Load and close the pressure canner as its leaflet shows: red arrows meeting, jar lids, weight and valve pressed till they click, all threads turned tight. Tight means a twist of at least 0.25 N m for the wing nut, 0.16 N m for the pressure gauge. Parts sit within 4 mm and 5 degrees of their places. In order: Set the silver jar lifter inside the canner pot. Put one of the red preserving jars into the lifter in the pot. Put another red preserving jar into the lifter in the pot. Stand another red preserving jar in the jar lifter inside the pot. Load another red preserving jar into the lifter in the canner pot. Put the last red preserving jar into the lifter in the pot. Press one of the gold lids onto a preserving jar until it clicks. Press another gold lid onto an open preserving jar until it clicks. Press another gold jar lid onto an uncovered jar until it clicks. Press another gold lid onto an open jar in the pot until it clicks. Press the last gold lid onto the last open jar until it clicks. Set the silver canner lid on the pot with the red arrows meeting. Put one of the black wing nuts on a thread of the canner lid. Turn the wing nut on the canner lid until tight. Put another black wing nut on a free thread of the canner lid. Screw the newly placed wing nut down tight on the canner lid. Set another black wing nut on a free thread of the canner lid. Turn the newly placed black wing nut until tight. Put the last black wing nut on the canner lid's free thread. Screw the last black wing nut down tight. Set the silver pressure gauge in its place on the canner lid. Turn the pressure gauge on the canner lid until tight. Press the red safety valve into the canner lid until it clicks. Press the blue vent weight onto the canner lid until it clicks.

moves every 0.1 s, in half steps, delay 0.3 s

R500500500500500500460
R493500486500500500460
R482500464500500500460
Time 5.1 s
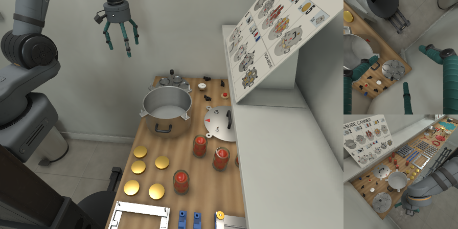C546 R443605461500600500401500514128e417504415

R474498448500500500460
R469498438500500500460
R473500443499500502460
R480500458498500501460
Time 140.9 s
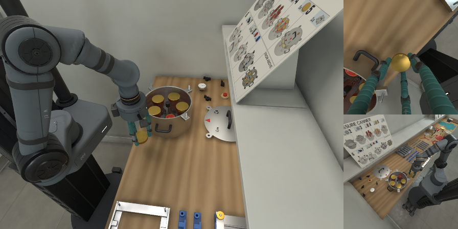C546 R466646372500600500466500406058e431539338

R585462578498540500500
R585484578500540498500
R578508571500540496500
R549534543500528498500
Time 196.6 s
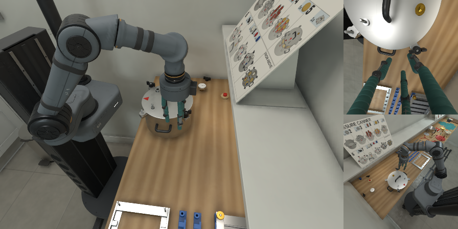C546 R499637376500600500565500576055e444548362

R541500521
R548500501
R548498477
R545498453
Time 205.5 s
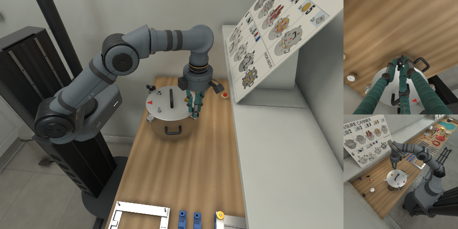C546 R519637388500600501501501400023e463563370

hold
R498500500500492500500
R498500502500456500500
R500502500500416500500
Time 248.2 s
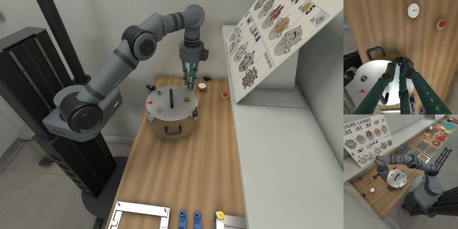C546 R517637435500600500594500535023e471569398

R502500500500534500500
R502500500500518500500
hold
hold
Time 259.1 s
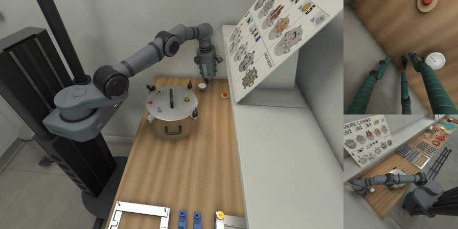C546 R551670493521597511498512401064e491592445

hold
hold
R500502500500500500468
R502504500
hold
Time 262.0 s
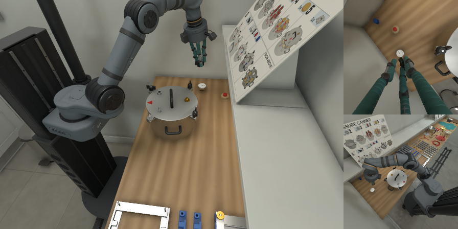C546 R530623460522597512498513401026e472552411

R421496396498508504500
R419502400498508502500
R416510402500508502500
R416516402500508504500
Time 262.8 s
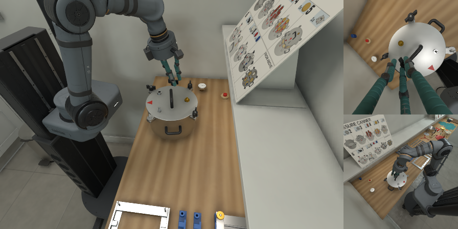C546 R495620413523597509485513402026e433534366

R449520446498508502500
R465514462
R478510474500502502500
R487506487
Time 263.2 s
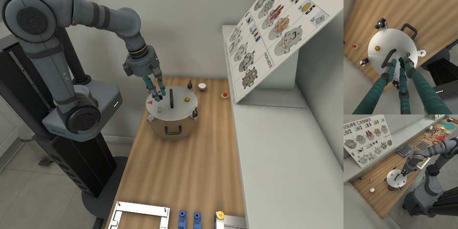C546 R480625397524597507479512403026e419533355

hold
R500500500
hold
hold
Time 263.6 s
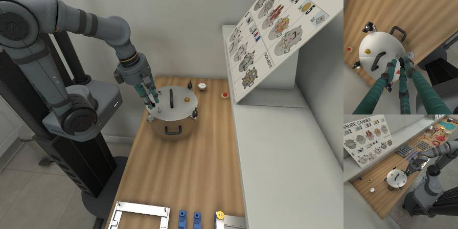C546 R475627392523597507478512403026e416533352

hold
hold
R499506490
R497512480
R496514476
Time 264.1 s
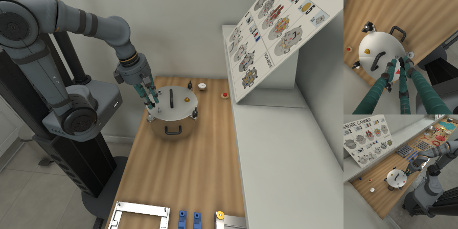C546 R475627392523597507478512403026e416533353

R495514478
R497514484
R501510492e495500508
R500506496
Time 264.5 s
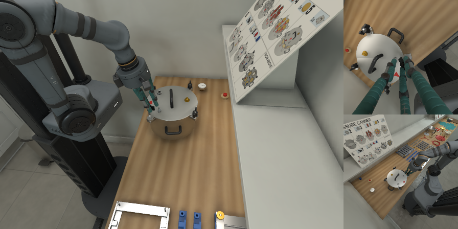C546 R475630388523597507478512403026e414533352

hold
hold
hold
hold
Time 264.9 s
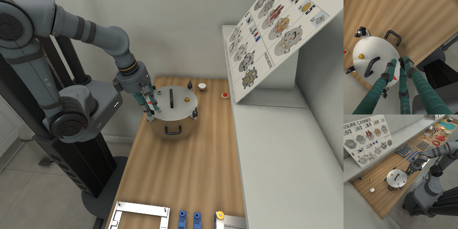C546 R474632386523597506478512403026e413533353

hold
R500502500
R500506500
R500506500
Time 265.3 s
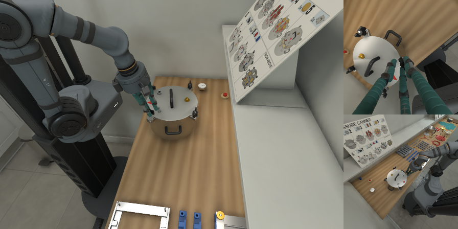C546 R474631386523597507478512403026e413533353

R500506500
R500506500
R500500500
hold
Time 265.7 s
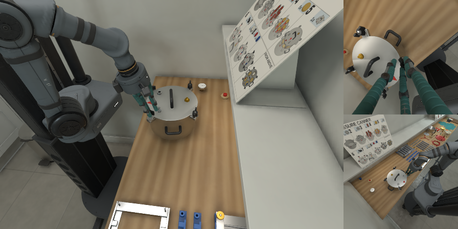C546 R474632386523597507478512403026e414533353

hold
hold
hold
hold
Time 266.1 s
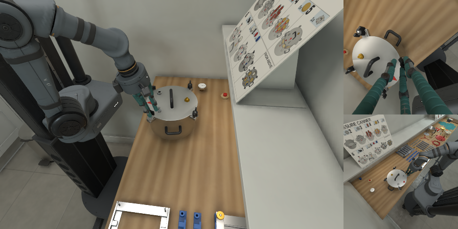C546 R474632386523597507478512403026e413533353

R500504500
R500506500
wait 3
R500500500
R500494500
R498492502502502500500
R498496504
hold
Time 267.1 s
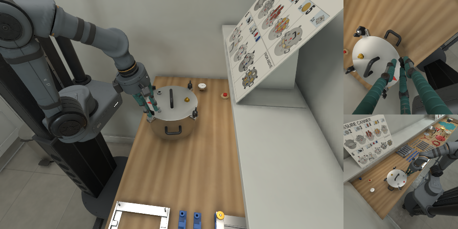C546 R474632386523597507478512403026e413533353

R500500502
hold
hold
hold
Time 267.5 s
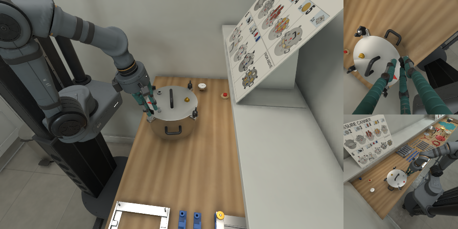C546 R474632386523597507477513404026e413533352

R500502500500498500500
R500504500
R500506500
R500506500
R500506500
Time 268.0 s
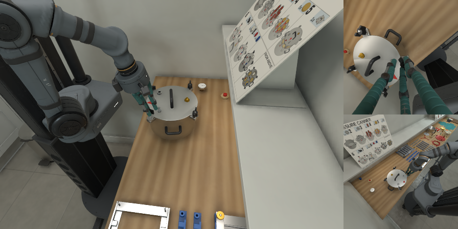C546 R474632387523597508478513403026e413533353

R500500500
hold
hold
hold
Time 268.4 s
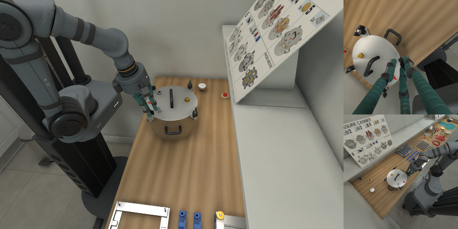C546 R474632387523597508478513403026e413533353

hold
hold
R500502498
R500506498
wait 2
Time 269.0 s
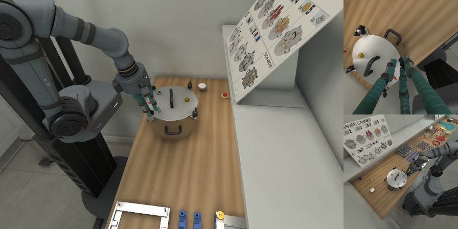C546 R474632387523597508478513403026e413533353

hold
R500500500
R500494498
R500492496
R500496494
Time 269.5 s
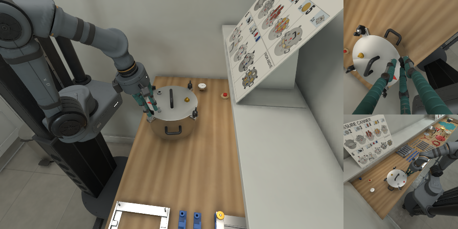C546 R474632387523597508478513403026e413533353

R500498494
R500500498
hold
hold
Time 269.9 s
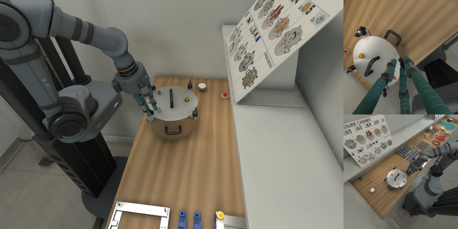C546 R474631386523597508478513403026e412533352

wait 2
R500504500
R500506500
R500506500
R500506500
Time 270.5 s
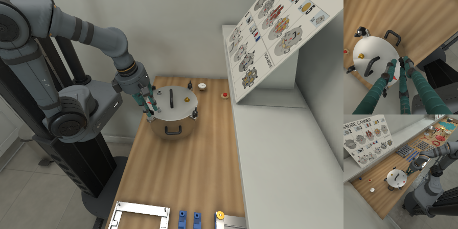C546 R474631386523597508478513403026e412533352

R500506500
R500500500
hold
hold
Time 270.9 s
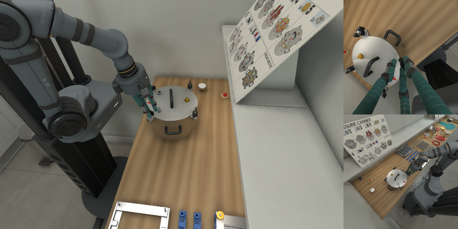C546 R474632386523597508478513403026e413533352

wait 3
R500502500
R500506500
hold
hold
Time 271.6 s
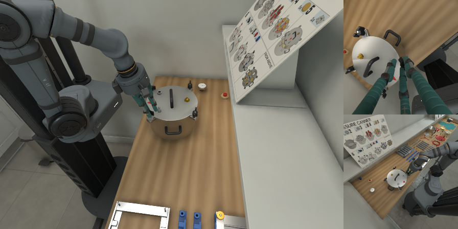C546 R474632386523597508478513403026e413533352

hold
R500500500
R500494500
R502492502502500502500
R502496506
hold
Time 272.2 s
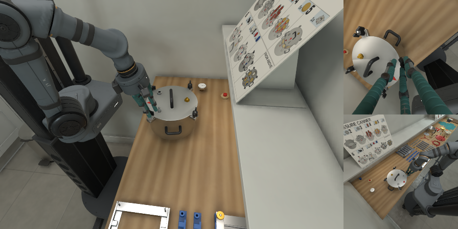C546 R474632386523597508478513403026e413533352

R502500502
hold
hold
hold
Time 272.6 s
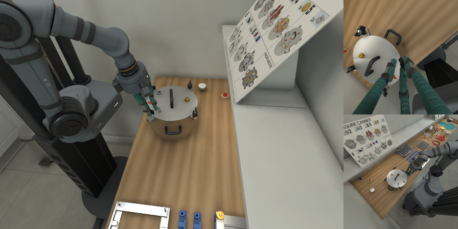C546 R474631386522597508478513403026e413533353

R500504500
R500506500
R500506500
R500504500
R500506500
R500508500
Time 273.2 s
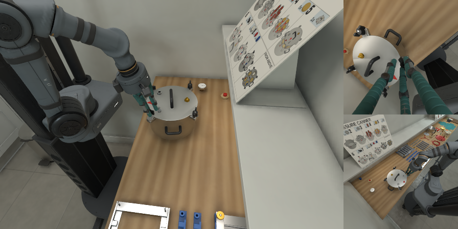C546 R474632386522597508478513403026e414533353

R500500500
hold
hold
hold
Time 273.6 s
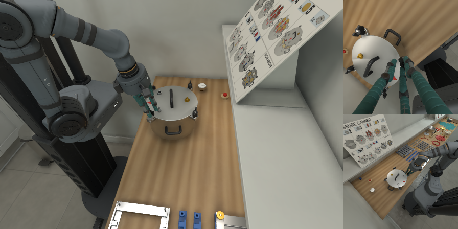C546 R474633386522597508478513403026e414533353

hold
hold
R500502500500500498500
R500506500
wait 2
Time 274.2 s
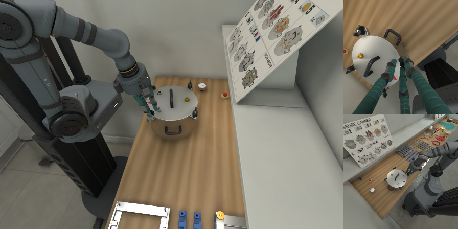C546 R474633386522597508478514403026e414533353

hold
hold
R500504500
R500510500
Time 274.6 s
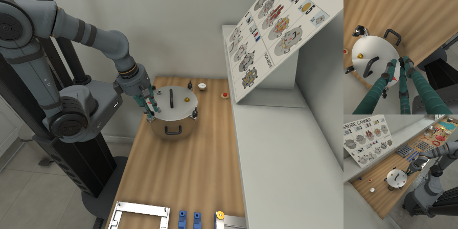C546 R474633386523597508478514403026e414533353

R500512500
R500510500
R500508500
hold
hold
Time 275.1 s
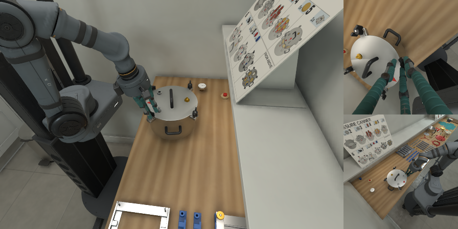C546 R474635386523597509478514403026e414533353

R500498500500500500513
hold
R500496500
hold
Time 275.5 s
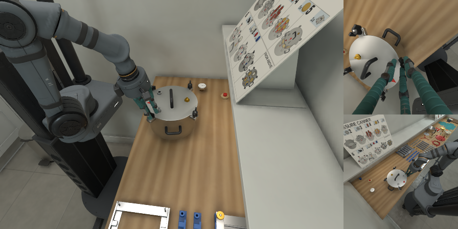C546 R474636386523597508478514403026e415533354

hold
hold
hold
hold
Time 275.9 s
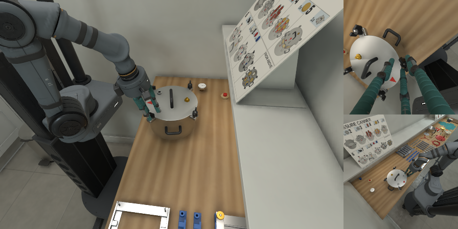C546 R474636386523597508478514403039e415533353

R498480500500500502517
R496458500500502502500
R494452498500512506500
R494462496499522514500
R496486498497534520500
R498506502496542524500
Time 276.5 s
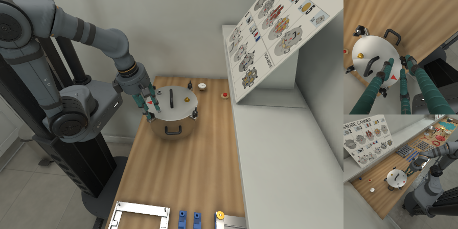C546 R474631386522597508477513404045e413533352

R498514502497540522500
R498514502495534518500
R498510502497526512500
R498506502497516508500
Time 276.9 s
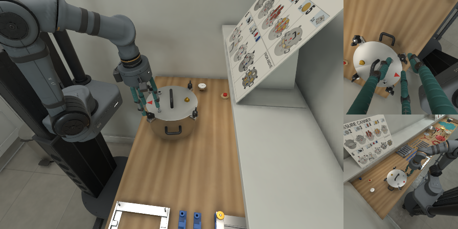C546 R473627386508600503450506414056e420534356

R498502500498508504500
R500500500500502500500
hold
hold
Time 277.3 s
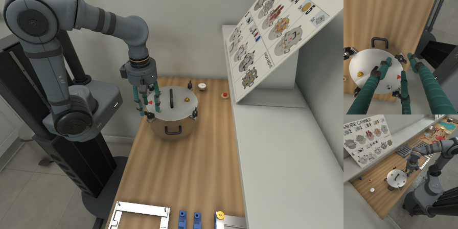C546 R472629386500600500436500423056e425534359

hold
R486506523
R471510544
R470516536
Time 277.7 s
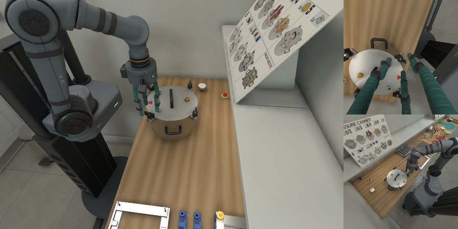C546 R472629386500600500435500424056e425534359

R477524516
R488528503
R498524498
R513516487
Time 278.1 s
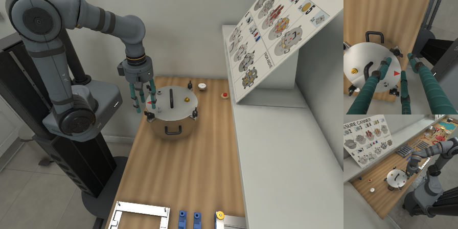C546 R467632393500600499436500424056e425534360

R524508472
R517502459
R499500456
R477500460
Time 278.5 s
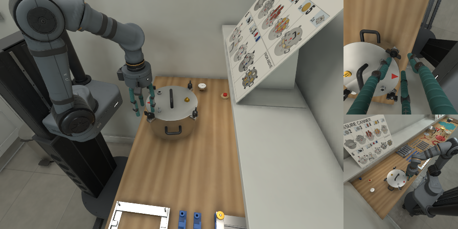C546 R467637392500600499436499424056e426534361

R462500471
R455500491
R455500509
R464500528
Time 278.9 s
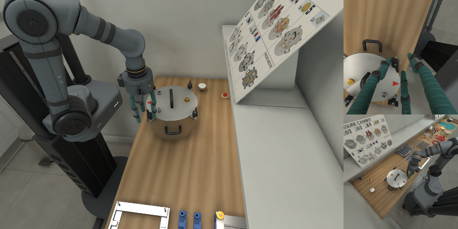C546 R467637383500600500436500423057e423534358

R479500543e503502512
R501500548
R517500543
R538500529
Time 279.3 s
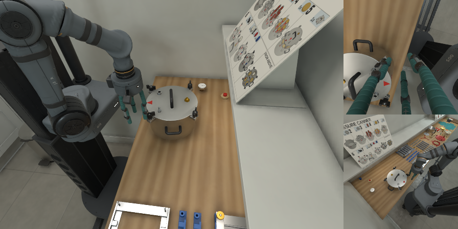C546 R459637384501600499435500424057e417533355

R547500513
R545500491
R538500472
R521500459
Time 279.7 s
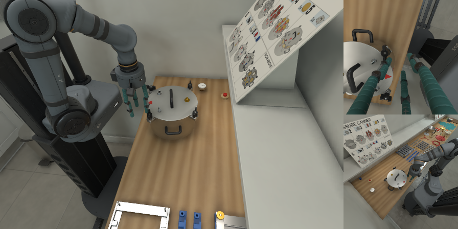C546 R463637393500600499435499424056e425534361

R503498452
R479500452
R464500466
R455500487
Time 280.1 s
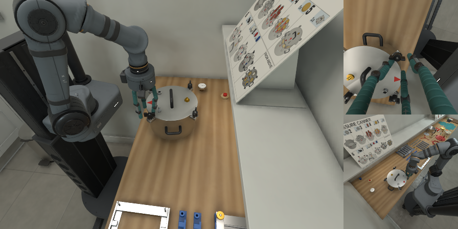C546 R470637389499600500436500423055e426535361

R452500505
R460500523
R475500538
R495500546
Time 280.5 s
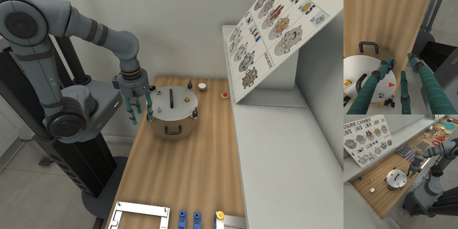C546 R462637382501600500436500423057e417534355

R515500547
R534500534
R545500517
R546500495
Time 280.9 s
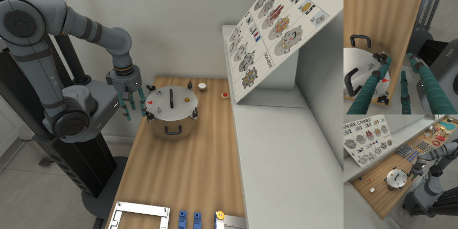C546 R458637389500600499435500424056e419534357

R542500477
R525500462
R507500452
R483500451
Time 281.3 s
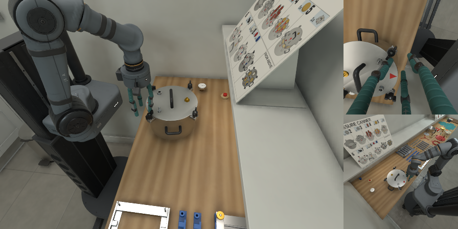C546 R467637392499600500436499424055e427535362

R467500460
R455500479
R452500501
R458500521
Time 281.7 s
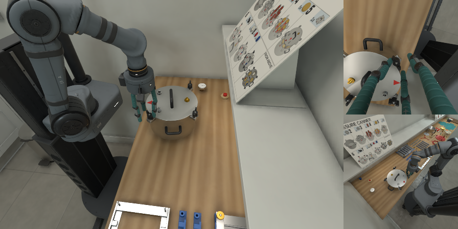C546 R468637384500600500436500423056e424534359

R470500536
R491500545
R511500547
R530500536
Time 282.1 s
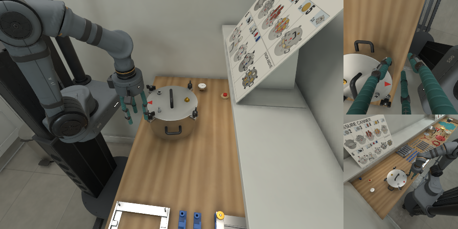C546 R459637385501600500435500424057e417534355

R543500523
R546500501
R543500481
R528500464
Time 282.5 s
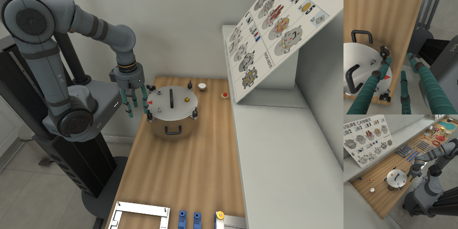C546 R461637392500600499435499424056e423534359

R511500455
R489500449
R471500456
R459500477
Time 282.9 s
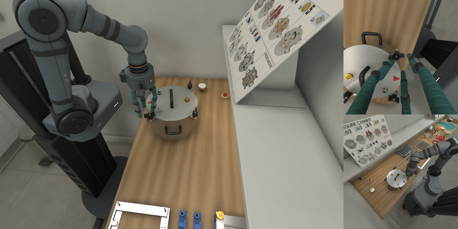C546 R470637389500600500436500423055e426534360

R452500497
R455500515
R466500532
R487500545
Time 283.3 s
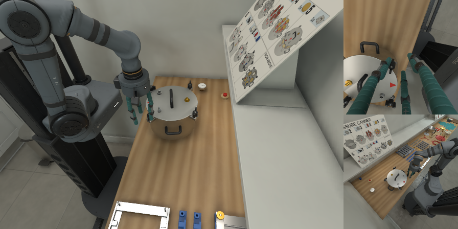C546 R465637382500600500436501423057e420534356

R507500549
R525500540
R540500525
R546500505
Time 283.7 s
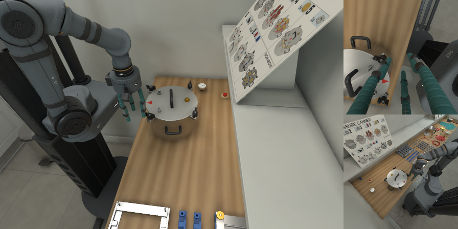C546 R458637388501600499435500424057e418534356

R543498489
R525492490
R506484498
R500476502
